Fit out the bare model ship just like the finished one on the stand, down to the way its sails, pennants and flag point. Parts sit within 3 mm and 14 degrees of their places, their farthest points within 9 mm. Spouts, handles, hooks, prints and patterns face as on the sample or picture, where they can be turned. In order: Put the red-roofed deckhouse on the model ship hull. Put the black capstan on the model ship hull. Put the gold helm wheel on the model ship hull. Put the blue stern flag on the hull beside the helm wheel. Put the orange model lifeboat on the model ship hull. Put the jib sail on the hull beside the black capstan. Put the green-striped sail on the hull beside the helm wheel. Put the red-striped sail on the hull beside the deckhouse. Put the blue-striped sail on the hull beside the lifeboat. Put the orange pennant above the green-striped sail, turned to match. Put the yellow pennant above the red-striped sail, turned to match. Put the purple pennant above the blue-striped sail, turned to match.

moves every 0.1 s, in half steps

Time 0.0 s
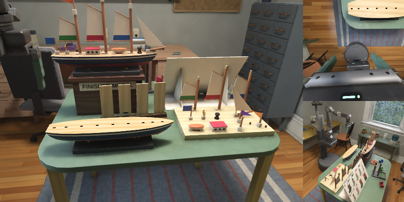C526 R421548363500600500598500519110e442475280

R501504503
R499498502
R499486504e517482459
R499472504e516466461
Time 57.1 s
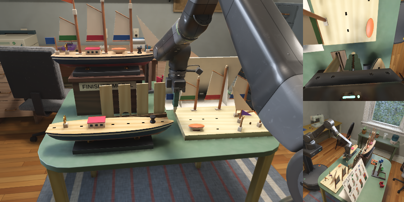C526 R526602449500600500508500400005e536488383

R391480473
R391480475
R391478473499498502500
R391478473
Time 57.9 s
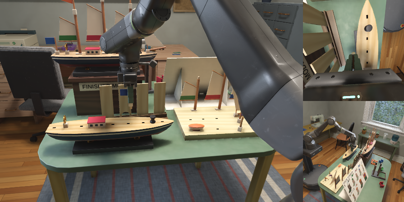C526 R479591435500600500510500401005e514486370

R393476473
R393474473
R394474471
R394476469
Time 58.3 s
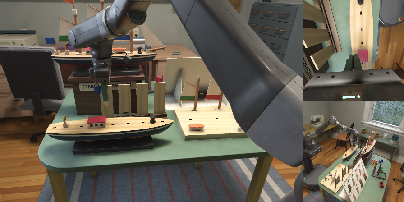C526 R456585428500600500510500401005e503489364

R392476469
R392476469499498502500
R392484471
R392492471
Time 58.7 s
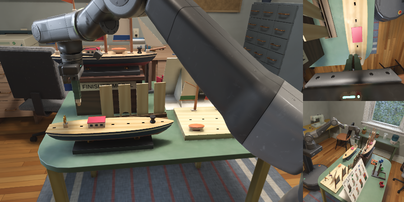C526 R433581421500600499511499401005e493496360

R396510472
R405528475
R426552481
R449568488
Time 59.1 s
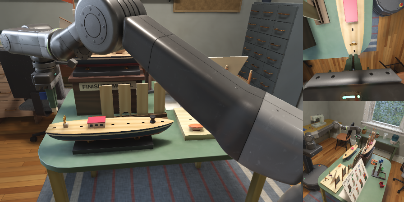C526 R416588415500600499511499401005e481511357

R472566496
R487552500
R494528505
hold
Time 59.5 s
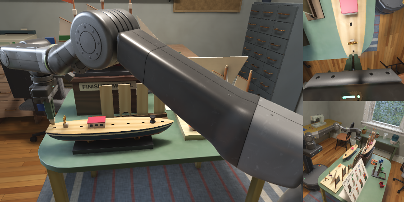C526 R413597414499600499511500401005e478518357

hold
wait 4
R499510504
R499516504
R499518504
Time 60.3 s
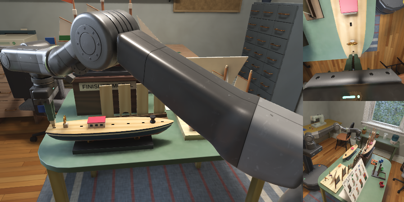C526 R413598414500600499511499401005e478519357

R498514506
R498512506
R498512506
R499514504
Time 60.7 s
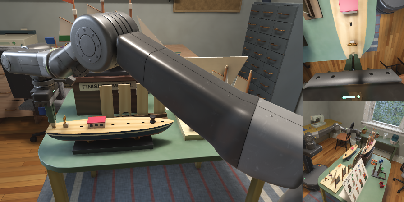C526 R413600414499600500511500401005e478520357

R499520504
R499526504
R498526506
hold
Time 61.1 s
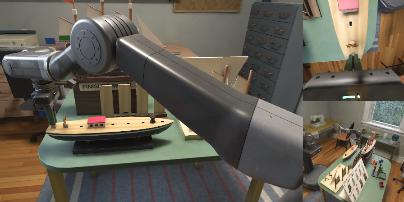C526 R413603414499600499511500401005e478521358

hold
R499508504
R499502504500500500519
hold
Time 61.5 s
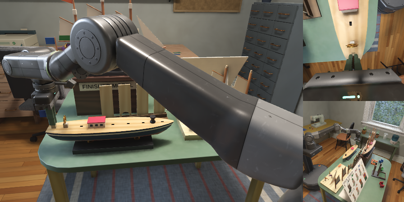C526 R413603414499600500511500401005e478521358

hold
hold
hold
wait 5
R496500505
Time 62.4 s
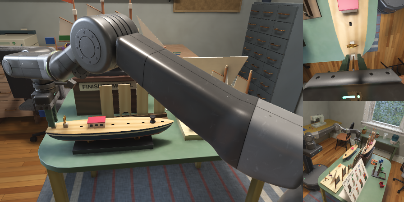C526 R413603414499600500511500401024e478520357

hold
hold
hold
R499486504
R501468504
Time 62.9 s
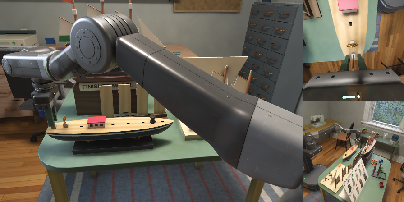C526 R413602414499600500511500401024e478520357

R508462507
R524468510
R551474512
R577478515500500500522
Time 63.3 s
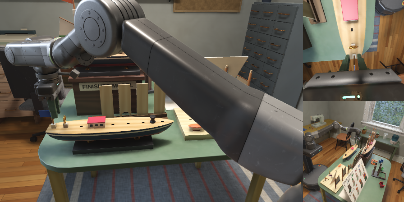C526 R419594415499600500511500401024e482511357

R595484517
R604488517
R606492516499502497500
R606494516
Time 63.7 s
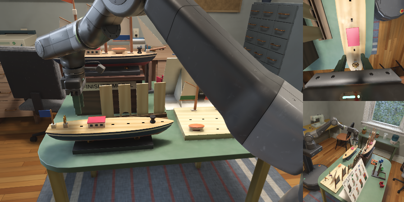C526 R441591418499600500511500401046e494494359

R608498517500504500500
R609500515500504500500
R607502512
R607504512501502498500
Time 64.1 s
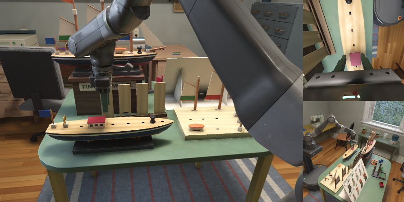C526 R464590420499600500508500400046e506483360

R607506512501504498500
R607510512
R607514514498504499500
R607516514
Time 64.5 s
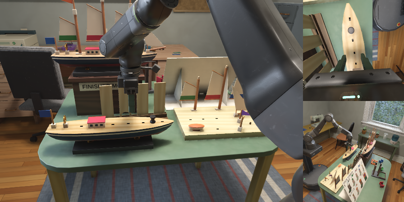C526 R487592422500600500506500400046e517477362

R607520514500504500500
R606522516
R605526518501502498500
R602528521501504498500
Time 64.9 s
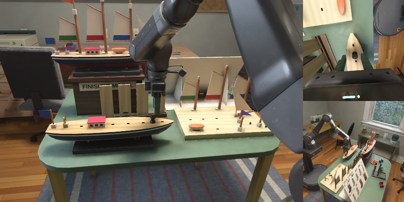C526 R510596425500600500504500400046e527475367

R602532523
R602536523
R599540524500502500500
R597542526
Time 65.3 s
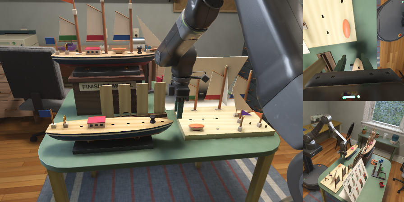C526 R531603430500600500502500400046e537477374

R590544526
R579546522
R555542517
R532534512
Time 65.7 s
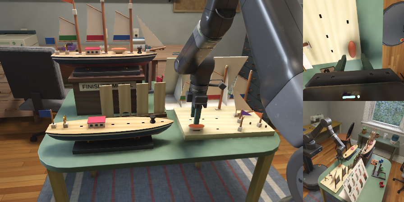C526 R548612434499600500502500400046e545483382

R514520509
hold
R499504504500502500500
hold
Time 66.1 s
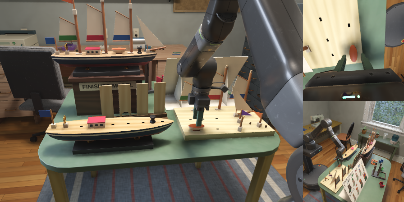C526 R550614434500600500501500400046e546484383

hold
R499514502
R501524503
R501532504
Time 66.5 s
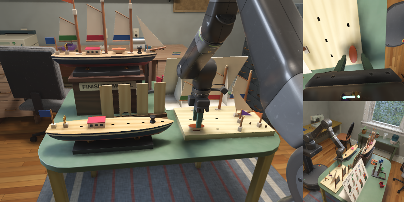C526 R550616434500600500501500400046e545486384

R501534504
R499530504
R499520504
R499512502
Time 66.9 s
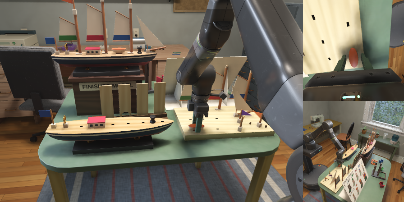C526 R550622435500600500501500400046e545489387

hold
hold
R501502504498500499460
R499504504498500499460
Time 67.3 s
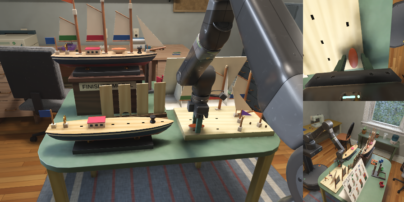C526 R550622434500600500501500400046e545490387

R499504504500500500460
hold
R501502503500500500472
hold
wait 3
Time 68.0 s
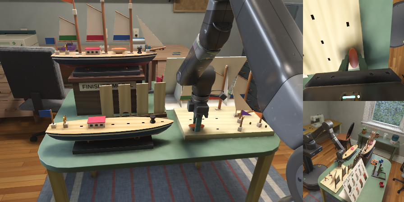C526 R550622435500600500501500400027e545490387

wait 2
R499494502
R499482502
R499466504
R497458503
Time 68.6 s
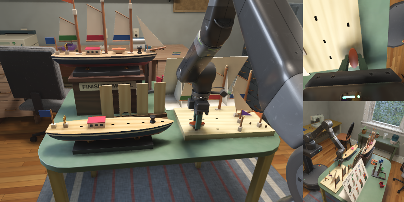C526 R550618434500600500501500400027e545487385

R483452507
R464452510500498500500
R435452515500496500500
R413456517500494500500
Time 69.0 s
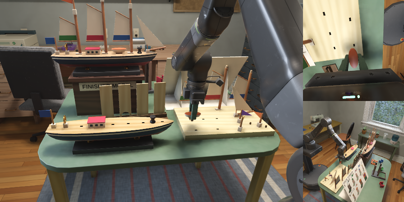C526 R542607436500600500502500400027e542481380

R401460515500492500500
R398466512498492499500
R395470507500492500500
R393476500499492502500
